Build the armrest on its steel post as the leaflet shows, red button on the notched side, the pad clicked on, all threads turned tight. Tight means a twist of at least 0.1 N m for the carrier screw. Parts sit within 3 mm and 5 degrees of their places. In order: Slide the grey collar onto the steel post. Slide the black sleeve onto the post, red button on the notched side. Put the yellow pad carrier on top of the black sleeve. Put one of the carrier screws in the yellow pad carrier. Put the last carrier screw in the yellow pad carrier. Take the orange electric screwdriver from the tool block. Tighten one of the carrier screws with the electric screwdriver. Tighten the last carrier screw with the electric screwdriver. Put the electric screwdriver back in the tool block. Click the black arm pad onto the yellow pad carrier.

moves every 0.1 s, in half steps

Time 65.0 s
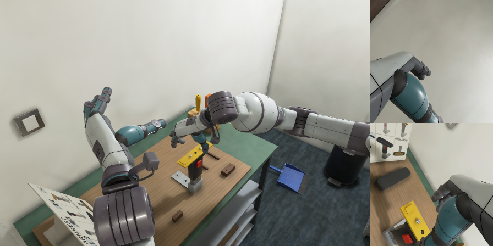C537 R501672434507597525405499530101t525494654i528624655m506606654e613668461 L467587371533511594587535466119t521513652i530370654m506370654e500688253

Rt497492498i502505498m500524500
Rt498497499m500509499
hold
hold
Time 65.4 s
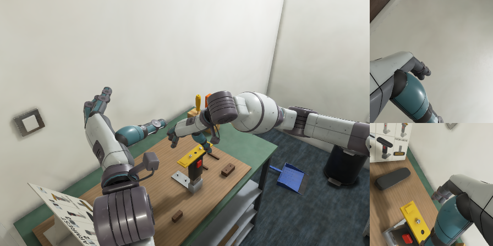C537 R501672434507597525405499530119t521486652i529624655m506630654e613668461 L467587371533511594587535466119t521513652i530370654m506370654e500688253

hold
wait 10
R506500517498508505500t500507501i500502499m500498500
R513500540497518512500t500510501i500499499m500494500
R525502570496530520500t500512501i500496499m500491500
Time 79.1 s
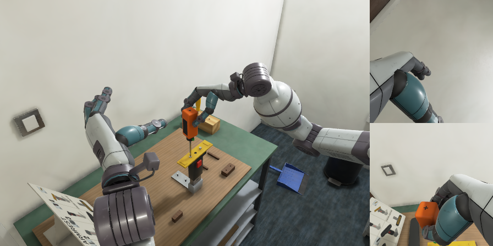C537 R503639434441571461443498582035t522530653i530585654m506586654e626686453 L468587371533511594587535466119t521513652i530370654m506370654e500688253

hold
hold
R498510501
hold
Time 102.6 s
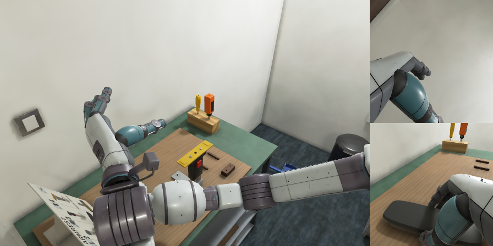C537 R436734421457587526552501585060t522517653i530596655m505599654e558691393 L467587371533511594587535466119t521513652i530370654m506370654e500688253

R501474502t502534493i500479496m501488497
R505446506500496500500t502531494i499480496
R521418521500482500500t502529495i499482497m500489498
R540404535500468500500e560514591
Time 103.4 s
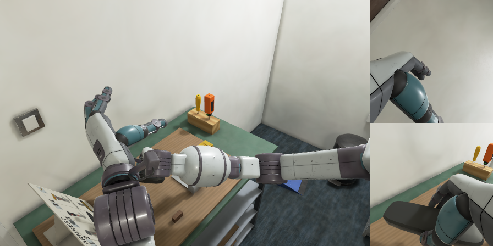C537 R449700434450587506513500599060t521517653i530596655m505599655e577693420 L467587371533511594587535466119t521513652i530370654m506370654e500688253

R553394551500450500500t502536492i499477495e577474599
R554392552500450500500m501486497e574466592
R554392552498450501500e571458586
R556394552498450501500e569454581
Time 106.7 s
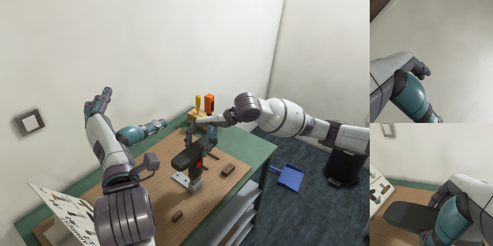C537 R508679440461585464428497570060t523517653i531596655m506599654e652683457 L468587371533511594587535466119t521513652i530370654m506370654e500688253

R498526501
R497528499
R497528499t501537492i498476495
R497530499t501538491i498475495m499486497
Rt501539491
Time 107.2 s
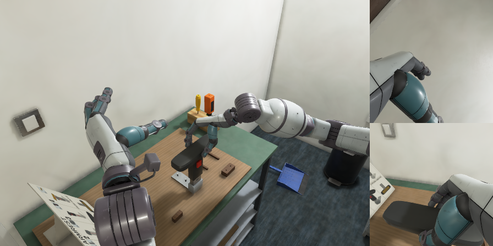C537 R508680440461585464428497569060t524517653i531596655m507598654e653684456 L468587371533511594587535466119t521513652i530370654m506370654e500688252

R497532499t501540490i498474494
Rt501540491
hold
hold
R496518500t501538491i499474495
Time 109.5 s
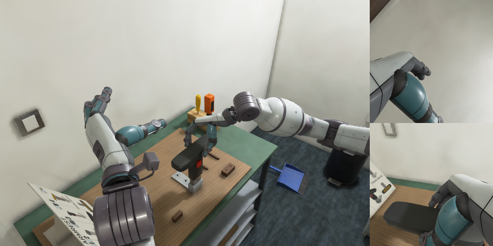C537 R507679440463585463427498568065t522514653i530598655m505601655e651683457 L467587371533511594587535466119t521513652i530370654m506370654e500687253

Rt500495500i500506500m500505500
Rt500492500i500510500m500508500
Rt500494500i500511500m501506500
Rt500498500i500505500m501502500
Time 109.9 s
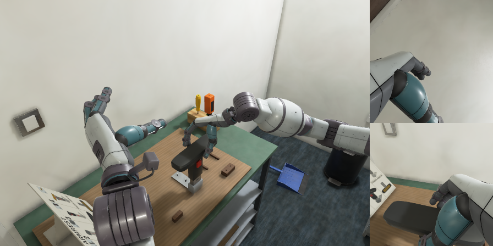C537 R507680440463585463427498568080t521507653i530609655m505608655e651683457 L467587371533511594587535466119t521513652i530370654m506370654e500687253

Ri500501500
Rt500501500i500498500
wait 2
R503478503t500498500i500502500m500502500
R506454504t500495500i500505500m500505500
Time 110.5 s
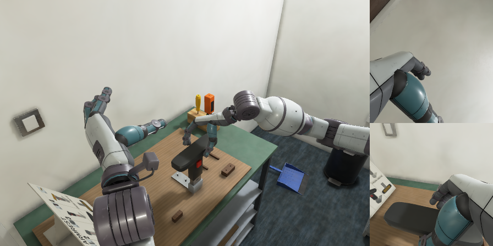C537 R508677441463585463427498568080t521508653i530608655m506608655e651683457 L467587371533511594587535466119t521513652i530370654m506370654e500688253

R513434505
R527432506t500497500
R548434505
R565442504
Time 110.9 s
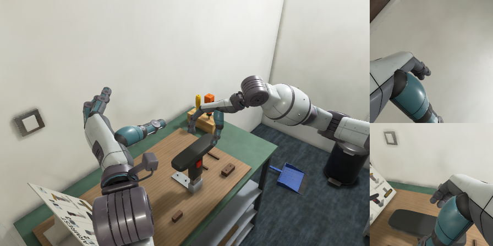C537 R515663441463585463427498569088t521504653i530612655m506612655e653676461 L467587371533511594587535466119t521513652i530370654m506370654e500687253

R574448504
R574450504
R560460502
R542472501
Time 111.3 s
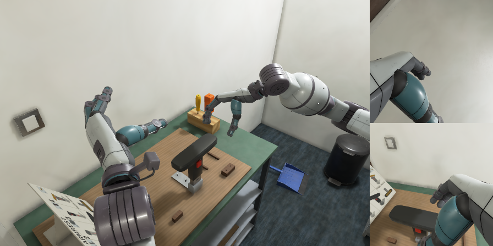C537 R529653442462585463427497569088t521504653i530612655m506612655e666667464 L468587371533511594587535466119t521513652i530370654m506370654e500687253

R521488502
R507496501
R500500500
hold
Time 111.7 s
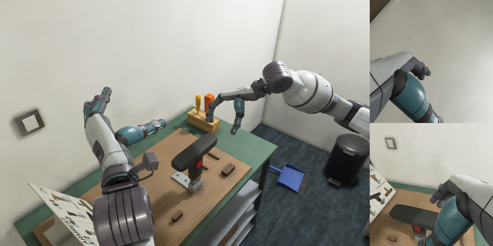C537 R531652442463585463427498568088t521504653i530612655m506612655e669665464 L467587371533511594587535466119t521513652i530370654m506370654e500688253

hold
hold
hold
hold
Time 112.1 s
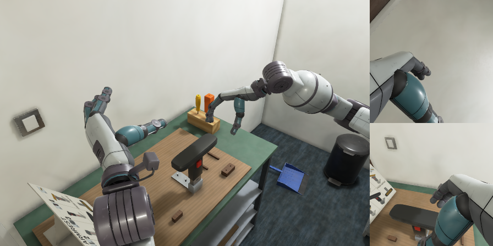C537 R531652442463585463427498568088t521504653i530612655m506612655e669665464 L467587371533511594587535466119t521513652i530370654m506370654e500687253

hold
hold
hold
hold
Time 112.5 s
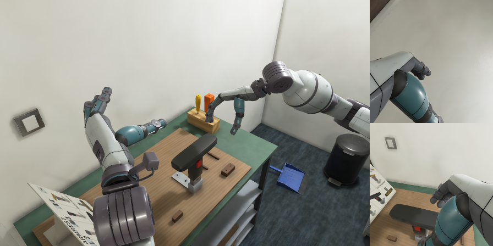C537 R531652442463585463427498568088t521504653i530612655m506612655e669665464 L467587371533511594587535466119t521513652i530370654m506370654e500687253

done
